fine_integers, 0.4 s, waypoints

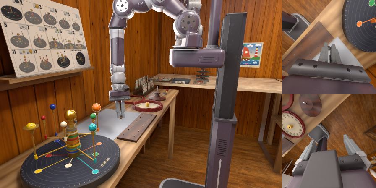R 177 -447 297, 0 0 -100, -47 -88 0, 94. L 336 310 114, -12 16 -98, 80 60 0, 12. Base. Camera -37 1040 426, 33 -91 -24, -94 -34 0
17731,-44656,29703,-30458,7655,22,9400,33615,30987,11413,-13194,-26527,-1347,1172,0,0,0

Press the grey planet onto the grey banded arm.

17740,-44623,29721,-30465,7658,10,9400,41474,43046,18393,-14249,-25896,-1559,0,-13,2,-1
